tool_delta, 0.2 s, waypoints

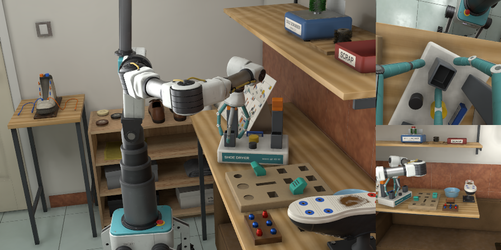R 126 782 1761, -14 99 6, 24 -3 97, 64, tips 0 -35 199, 35 19 200, -35 20 199. Base. Camera 888, -2 38 92, 100 5 0

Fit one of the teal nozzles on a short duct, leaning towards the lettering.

R500501499500501499498t500498500i498500500m503499500 B500500500
